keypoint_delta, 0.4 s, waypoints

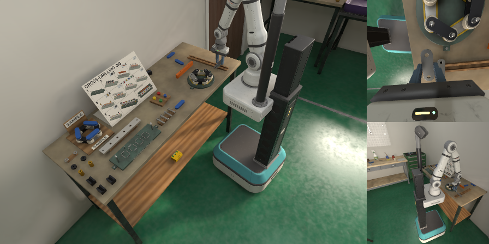R 172 1038 1465, 0 100 1, -81 -1 59, 29. Base. Camera 1136, -6 75 66, 100 8 0

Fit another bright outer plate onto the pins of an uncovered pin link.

R431510431491500504505500492 B500500500
